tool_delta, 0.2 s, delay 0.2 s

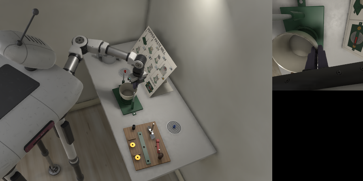R 102 1195 955, -4 100 -5, 82 6 57, 4. Camera 1304, 7 79 61, 100 -9 0

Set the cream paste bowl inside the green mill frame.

R501502506501501499496
